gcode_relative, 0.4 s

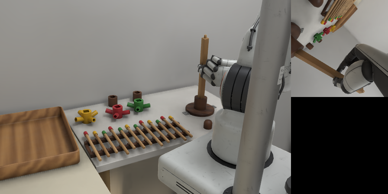R 460 -323 216, 98 -19 10, 19 98 -9, 4, tips 21 49 176, 22 85 178, 10 64 89, -14 60 80, -31 60 73. Base. Camera -327 658 617, 70 -59 -40, -64 -77 2

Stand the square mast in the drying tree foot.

G91 G1 X11.9 Y-17.6 Z-7.0 A5.4 B3.4 C0.1 S0.0
M100 (thumb) 0.9 0.1 1.2
